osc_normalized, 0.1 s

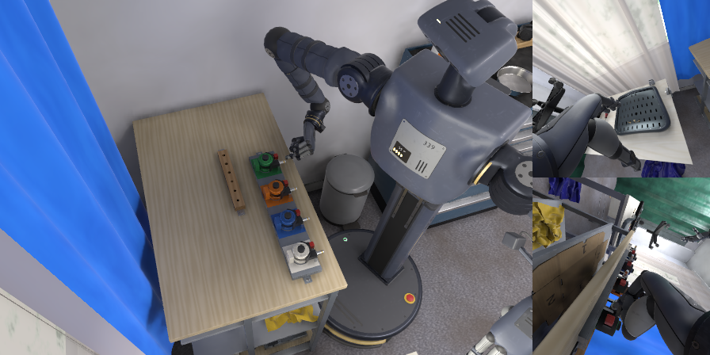R 159 -389 47, 91 -26 -31, 27 96 0, 0, tips 21 44 80, 18 46 124, 6 43 75, -10 40 66, -22 38 59. L 381 360 407, 0 0 -100, -100 0 0, 96, tips 15 12 123, 21 -106 124, 4 -106 125, -13 -107 122, -28 -104 102. Base. Camera 809 234 1199, -38 -43 -82, -75 66 0

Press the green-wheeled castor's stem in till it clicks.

[0.037, -0.046, -0.001, 0.000, 0.000, 0.000, 1.00, 0.000, 0.000, 0.000, 0.000, 0.000, 0.000, 0.000, 0.000, 0.000, 0.000, 0.000, 0.000, 0.000, 0.000, 0.000, 0.000, 0.000, 0.000, 0.000, 0.000, 0.000, -1.00, 0.000, 0.000, 0.000, 0.000, 0.000, 0.000, 0.000, 0.000, 0.000, 0.000, 0.000, 0.000, 0.000, 0.000, 0.000, 0.000, 0.000, 0.000]
